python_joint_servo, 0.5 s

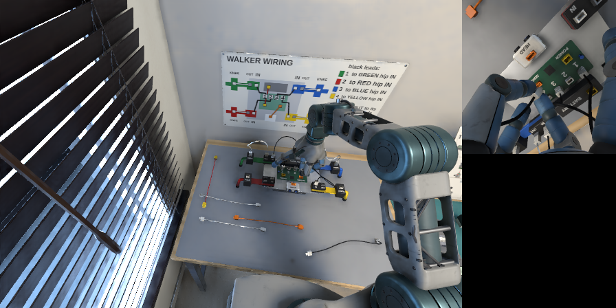R joints 62 -81 42 80 1 58 16, 578 5 140, 1 0 -100, 100 5 1, 3, tips 0 -18 158, 107 0 150, 0 3 154, -30 0 158. Torso joints 579. Base. Camera 17 178 807, 65 13 -75, 19 -98 0
arm.servo_j([1.084, -1.420, 0.726, 1.395, 0.010, 1.014, 0.282])
arm.gripper.move(0.003)
arm.move_thumb(0.000, -0.018, 0.158)
arm.move_index(0.107, 0.000, 0.150)
arm.move_middle(0.000, 0.003, 0.154)
arm.move_ring(-0.030, 0.000, 0.158)
torso.move(0.579)
base.move(0.000, 0.000, 0.000)

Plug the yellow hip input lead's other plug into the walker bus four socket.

arm.servo_j([1.159, -1.575, 0.627, 1.578, 0.003, 0.935, 0.367])
arm.gripper.move(0.000)
arm.move_thumb(0.000, -0.001, 0.148)
arm.move_middle(0.000, -0.017, 0.141)
